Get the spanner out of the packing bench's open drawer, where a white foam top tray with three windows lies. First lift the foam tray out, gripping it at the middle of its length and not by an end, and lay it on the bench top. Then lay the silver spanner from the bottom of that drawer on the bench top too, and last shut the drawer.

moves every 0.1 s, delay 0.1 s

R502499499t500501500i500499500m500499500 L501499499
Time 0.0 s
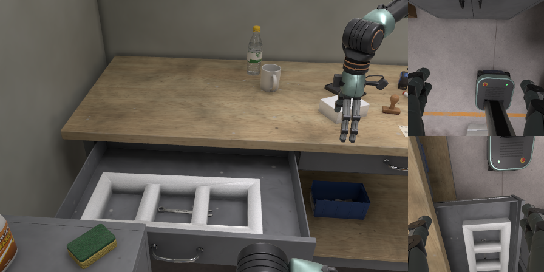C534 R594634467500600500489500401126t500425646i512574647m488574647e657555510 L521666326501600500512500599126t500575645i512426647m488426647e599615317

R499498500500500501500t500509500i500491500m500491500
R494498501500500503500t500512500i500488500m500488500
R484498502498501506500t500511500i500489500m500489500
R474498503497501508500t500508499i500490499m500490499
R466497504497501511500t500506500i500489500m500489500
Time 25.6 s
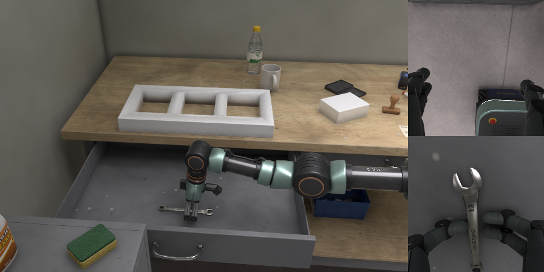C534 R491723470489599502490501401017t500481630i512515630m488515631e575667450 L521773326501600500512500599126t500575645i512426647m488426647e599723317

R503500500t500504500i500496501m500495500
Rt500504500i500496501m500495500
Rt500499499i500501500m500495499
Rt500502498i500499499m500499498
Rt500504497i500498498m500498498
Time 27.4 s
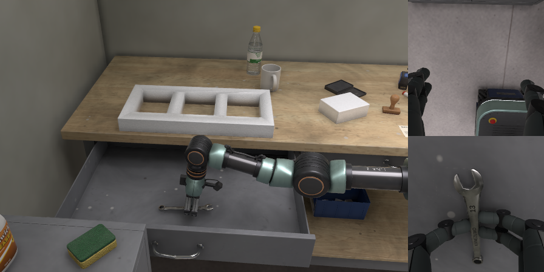C534 R491718470490599502490501401009t500485630i512511630m488510631e575666450 L521773326501600500512500599126t500575645i512426647m488426647e599723317

R503495499
hold
hold
hold
R502496499 L501497500
R502492499e500493500 L501492500e499492500
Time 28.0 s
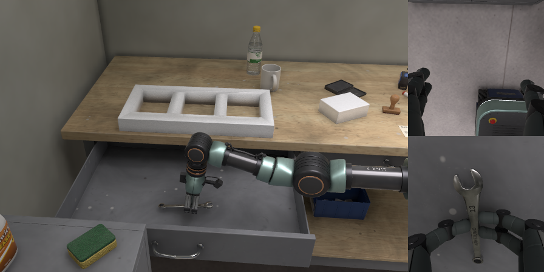C534 R491716470490599502490501401008t500485631i512511630m488510631e575666450 L521773326501600500512500599126t500575645i512426647m488426647e599723317

R502487499e500487500 L501487500e499486500
R502482500e500482500 L500483499e499482500
R502479500e500480500 L501480499e498481500
R502475499e499477500 L501475500e498479500
R502474499e499476500 L501475500e498478500
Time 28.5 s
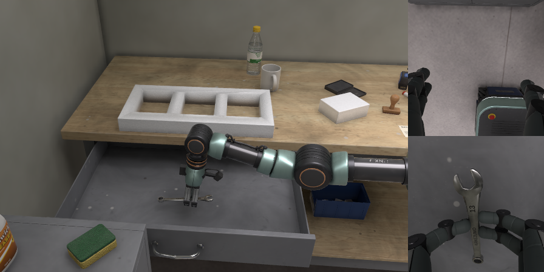C534 R491707470489599502490501401008t500485631i512511630m488510631e575659450 L521765326501600500512500599126t500575645i512426647m488426647e599716317

R502477499e499477500 L501478500e498479500
R502479500e500478500 L500480500e498480500
R502481500e500480500 L500481500e498480500
R502480499e500479500 L501480500e499480500
R503480499e500479500 L501480499e499480500
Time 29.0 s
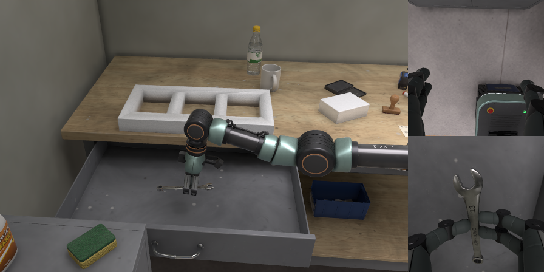C534 R491696470489599502490501401008t500485631i512511630m488510631e575648450 L520753326501600500512500599126t500575645i512426647m488426647e599705317

R502479499e500479500 L501481499e499479500
R502479499e500478500 L501480500e498479500
R502479499e500478500 L501479500e499479500
R502480499e500478500 L501480500e499479500
R503478500e500478500 L501479500e498479500
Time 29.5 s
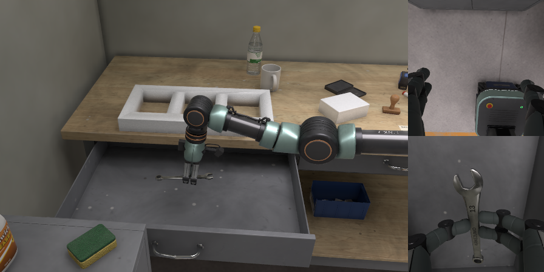C534 R491685470489599502490501401008t500485631i512511630m488510631e575637450 L521742326501600500512500599126t500575645i512426647m488426647e599694317

R502478500e500478500 L501479500e498479500
R502479499e500478500 L500480500e498479500
R503481499e500479500 L501482499e498480500
R502479499e500478500 L501480499e498479500
R502479499e500478500 L501479500e498479500
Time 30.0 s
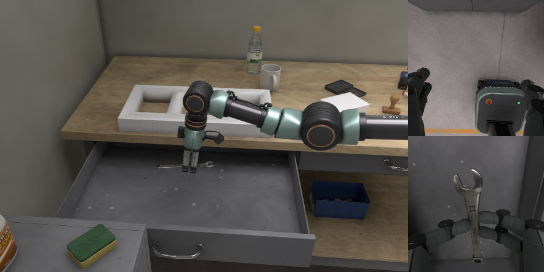C534 R491674470489599502490501401008t500485631i512511630m488510631e575627450 L521732326501600500512500599126t500575645i512426647m488426647e599684317

R502479499e500478500 L501479500e498479500
R503479500t500504497e500478500 L501480500e498479500
R503479500e500478500 L501480499e498479500
R503480499e500478500 L501480499e498479500
R502479499e499477499 L501479500e498479500
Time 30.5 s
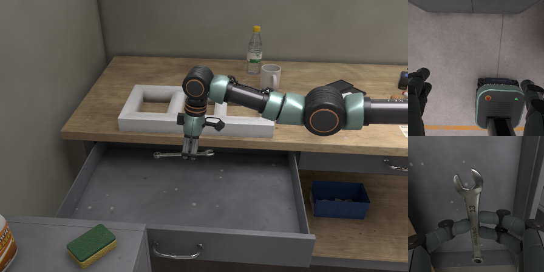C534 R491664470489599502490501401008t500485630i512511630m488510631e575616450 L521721326501600500512500599126t500575645i512426647m488426647e599673317

R502479499e499477500 L501480500e498479500
R503481499e500479500 L501482500e498479500
R503484499e500480500 L501485500e499479500
R502488499e500484500 L501489500e499484500
R502494499e500490500 L501493500e498491500
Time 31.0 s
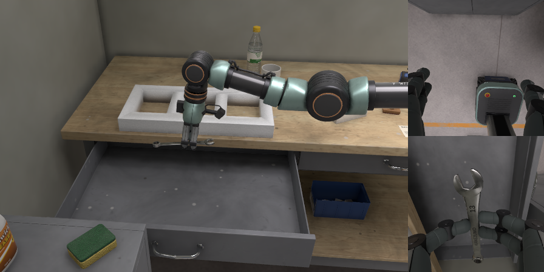C534 R491654470489599502490501401008t500485630i512511630m488510631e575606450 L520712326501600500512500599126t500575645i512426647m488426647e600662317

hold
hold
hold
hold
R509496510500505500500
R515495522500511499500
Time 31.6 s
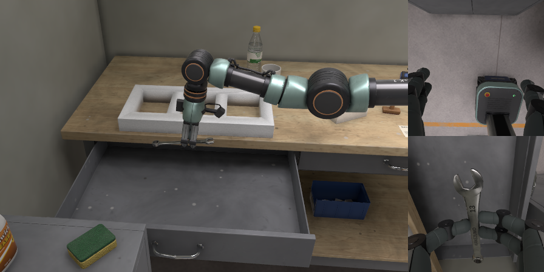C534 R491654470489599502490501401008t500485630i512511630m488510631e575604450 L520711326501600500512500599126t500575645i512426647m488426647e600660317

R521496534500516498500
R525494542500520498500
R527494546499523498500
R527494546499524498500 L501499499
R528495545500524497500
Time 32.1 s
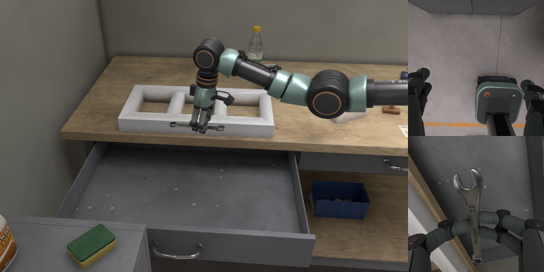C534 R501652489493600504459501409008t500485630i512511630m488510631e579609460 L520711326501600500512500599126t500575645i512426647m488426647e600660317

R529495544500524497500
R531496544500524497500
R533498544500524498500
R536500542500524498500
R539502540500523498500
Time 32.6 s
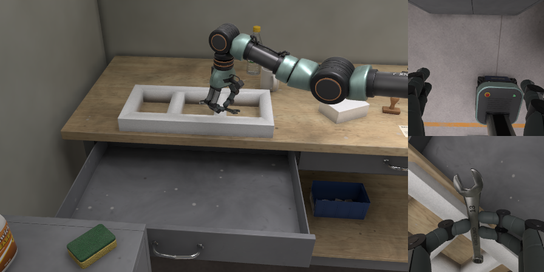C534 R517651515501600505422503437008t500485630i512511630m488510631e586606473 L520711326501600500512500599126t500575645i512426647m488426647e600660317

R541504538502523499500
R542505536504523500500
R544507533504523500500
R544509530504523501500i500499500
R547511528504524501500
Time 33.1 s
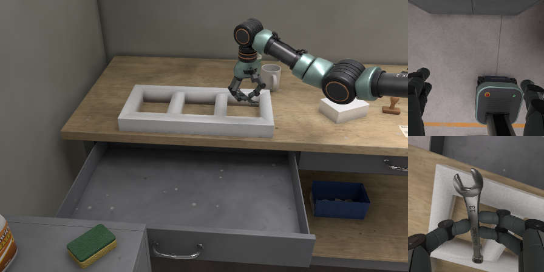C534 R539654536504600507403506477008t500485630i512511630m488510631e599615487 L520711326501600500512500599126t500575645i512426647m488426647e600660317

R547511525504524501500
R547512524505524500500
R547513523504523500500
R549514523504524501500
R548514523504523501500
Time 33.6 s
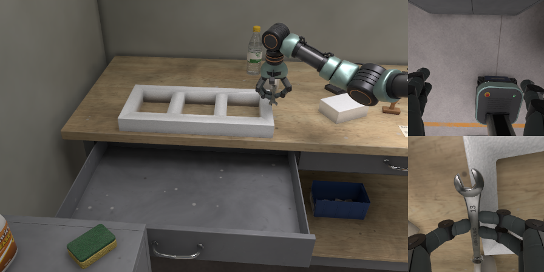C534 R565662552508599513403505523009t500485630i512511631m488510631e623622499 L521711326501600500512500599126t500575645i512426647m488426647e599660317

R545519523504521501500
R541525522504519501500
R530530517502512500500
R519531511501505500500
R510526506
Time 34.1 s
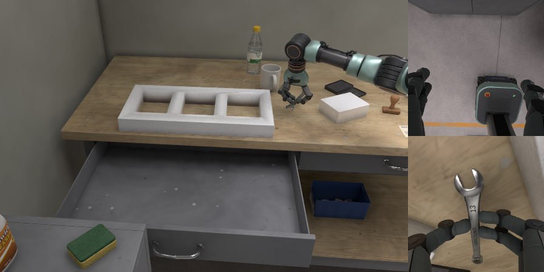C534 R588677565512598515417501556009t500485630i512511631m488510631e642620505 L521711326501600500512500599126t500575645i512426647m488426647e599660317

R505515502
R503506500t500501499i500499500m500499500
Rt500499500i500501500m500501500
Rt500498500i500502500m500502500
Rt500496500i500505500m500506500
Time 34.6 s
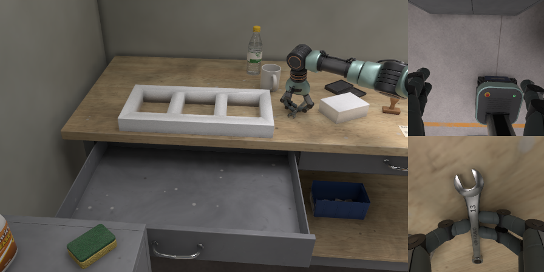C534 R589683567512598516418501557009t500485630i512511631m488510631e642622504 L520711326501600500512500599126t500575645i512426647m488426647e599660317

Rt500488500i500513500m500514500
Ri500513500m500514500
hold
Rt500498499m500505499
Rt500499500
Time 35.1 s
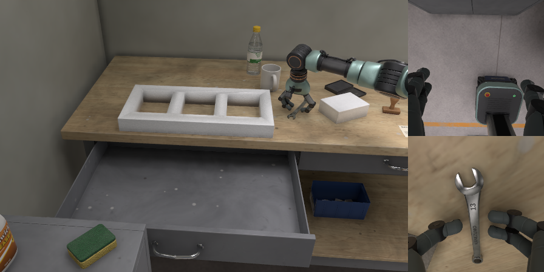C534 R589683567512598516418501557035t500473630i512525631m488525631e642622504 L520711326501600500512500599126t500575645i512426647m488426647e599660317

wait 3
Rt500501500
R501498499
hold
R501497499
hold
hold
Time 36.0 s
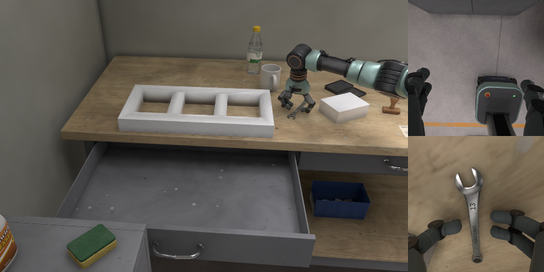C534 R589683567512598516418501557036t500473630i512526631m488526630e642622504 L520711326501600500512500599126t500575645i512426647m488426647e599660317

R501498498
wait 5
R500498498
hold
hold
hold
R501484499
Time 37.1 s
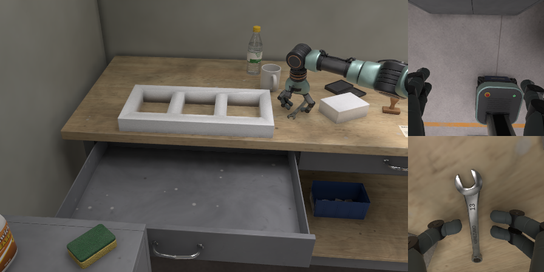C534 R589682566512598516418501557036t500473630i512526631m488526630e642622504 L520711326501600500512500599126t500575645i512426647m488426647e599660317

R499469497
R490458491500500501500
R478457483499499502500
R463469475498498503500
R452486467497498503500
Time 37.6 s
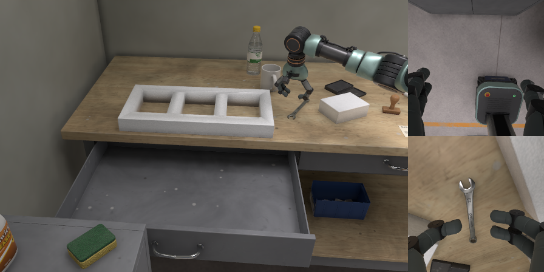C534 R579664560509599515417499555036t500473630i512526631m488526630e637618505 L521711326501600500512500599126t500575645i512426647m488426647e599660317

R446496464498498503500
R445497464498498503500t500504500i500496500m500496500
R448497464498498503500t500505500i500495500m500490500
R449498464498498503500i500495500m500495500 L502499499
R449499461498498503500t500503500i500495500m500495500
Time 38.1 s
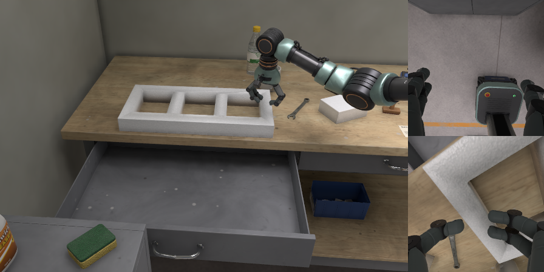C534 R549663541503599510415497552026t500477630i512522631m488520630e612624492 L520711326501600500512500599126t500575645i512426647m488426647e599660317

R452499459498498503500i500495500m500496500
R455501454498497503500t500502500i500495500
R461503450498497503500t500503499i500497500m500498500
R468506445497496501500t500500499i500499500
R475508442496495498500t500502498i500498499m500498499
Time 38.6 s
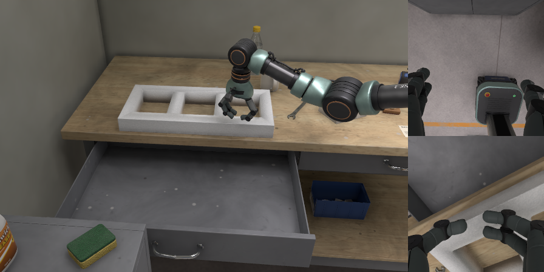C534 R527665518499600506413496548019t500480630i512516631m488516630e598624480 L520711326501600500512500599126t500575645i512426647m488426647e600660317

R482510439496495497500t500503500i500499500m500499500
R487511437496495497500t500501500
R491512437496495497500t500502501m500501501
R493512437496495497500
R494513437496494496500
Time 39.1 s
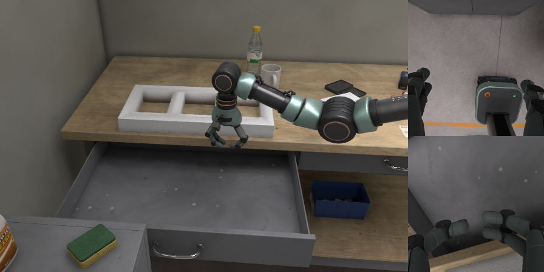C534 R518671484504600499408504540016t500482629i512516631m488516631e590630463 L521711326501600500512500599126t500575645i512426647m488426647e600660317

R494512437496494496500
R494512437496495497500
R494512438496495497500
R494513438496495497500
R493513437496495497500
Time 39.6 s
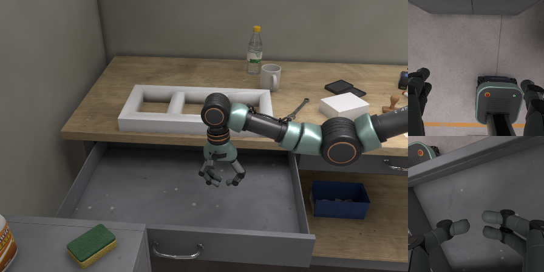C534 R514678450511599493405513529015t500483630i512515631m488516631e586634444 L521711326501600500512500599126t500575645i512426647m488426647e600660317

R493513436495494497500
R494513440496494497500
R498525445500496500500
R503537458505497504500
R509546478510498508500
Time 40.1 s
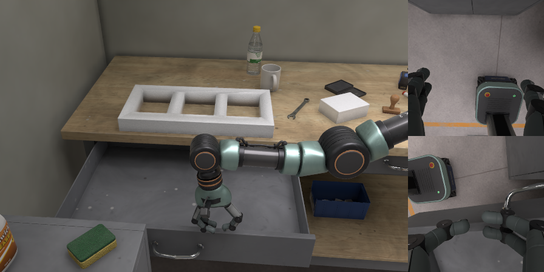C534 R512690417516598491404517520015t500483630i512515631m488516631e582629427 L520711326501600500512500599126t500575645i512426647m488426647e600660317

R512546500514499511500
R510532515512499509500
R506514522508499505500
R505506529508498503500
R507504538511498501500
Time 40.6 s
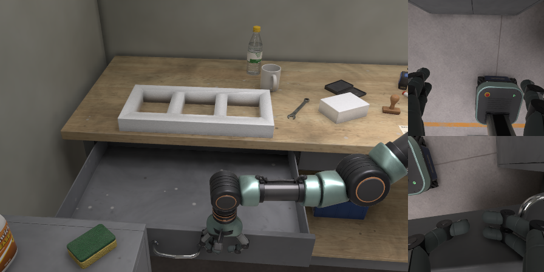C534 R515707420502599511402500518015t500483630i512515631m488516631e593643418 L521711326501600500512500599126t500575645i512426647m488426647e600660317

R509503547513498499500
R511503553514497499500
R512504557515496499500m500499499
R512504557516496499500m500498499
R511502556516496499500
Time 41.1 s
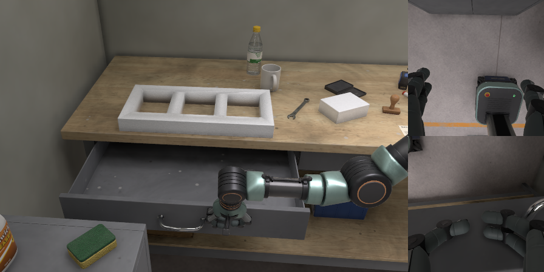C534 R520709451500592539401496510016t500483630i512515631m488517631e599651426 L520711326501600500512500599126t500575645i512426647m488426647e599660317

R511502554516496499500
R510502553516496499500m500498500
R510502553516496499500
R511503554516496499500m500499500
R511504555516495500500
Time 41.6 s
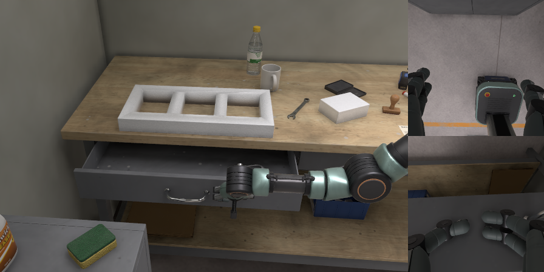C534 R524710478498578562400496502015t500483630i512515631m488515630e604654433 L521711326501600500512500599126t500575645i512426647m488426647e600660317

R511504555516495500500
R511503554515496499500m500501501
R511503553515496499500
R511503554515496500500
R511504554514496500500
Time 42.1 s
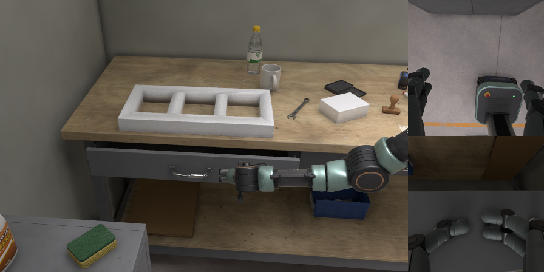C534 R529712508493557582400499493015t500483630i512515631m488516630e608656444 L521711326501600500512500599126t500575645i512426647m488426647e599660317

R510503552511497500500
R509502543506498500500
R506500532
R504499521
R503498513
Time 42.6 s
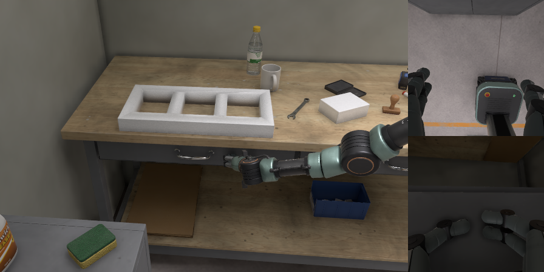C534 R533714531490546588401500489014t500484628i512515631m488516630e606651455 L521711326501600500512500599126t500575645i512426647m488426647e599660317

R504497512t500498502
R503497511
R503497511
R504497511t500497503m500500502
hold
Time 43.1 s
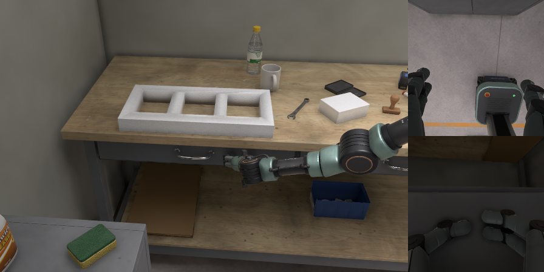C534 R533714532490546588401500489014t500485628i512515631m488516629e605650456 L520711326501600500512500599126t500575645i512426647m488426647e599660317

R504497512t500496504
R503497509m500499503 L502498500
R502495502t500495505
R502493492t500490504i500505500m500504503
R501492478t500480504i500513500m500516502
R499492465t500475504i500519505m500521504 L501499500
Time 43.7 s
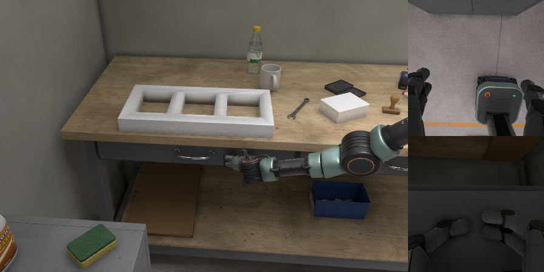C534 R533713531490545589401500489018t500481631i512516631m488517632e608652455 L520711326501600500512500599126t500575645i512426647m488426647e600660317

R496491459t500486503m500515503 L500500498
R496491462t500496501
R498493469t500502500
R500495480t500503500 L501499500
R501497491 L502498502
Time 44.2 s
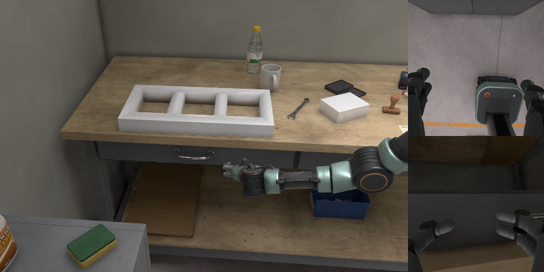C534 R531709512490545588401500489056t500462634i512535636m488535635e612658445 L520711326501600500512500599126t500575645i512426647m488426647e599660317

hold
R502499500 L501499500
hold
hold
hold
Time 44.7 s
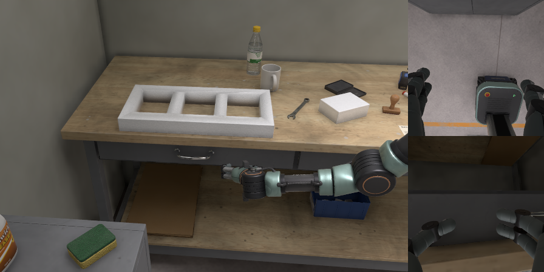C534 R532709510490545588401500489054t500464635i512535636m488535635e613659444 L521711326501600500512500599126t500575645i512426647m488426647e600660317

hold
hold
hold
hold
hold
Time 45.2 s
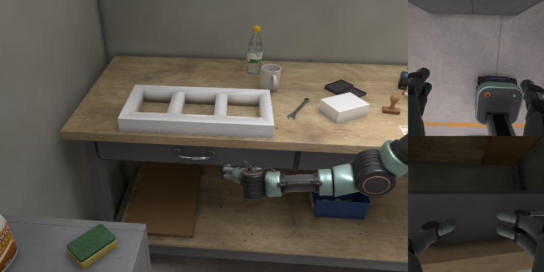C534 R532709510490545588401500489054t500464635i512535636m488535635e613659444 L521711326501600500512500599126t500575645i512426647m488426647e600660317

hold
hold
hold
hold
hold
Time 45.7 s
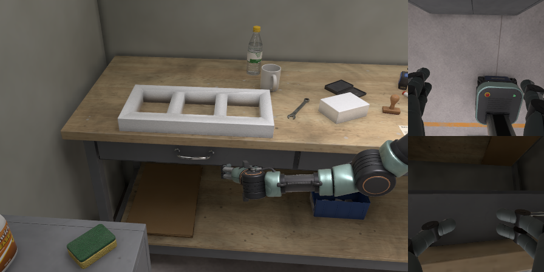C534 R532709510490545588401500489054t500464635i512535636m488535635e613659444 L521711326501600500512500599126t500575645i512426647m488426647e599660317

done
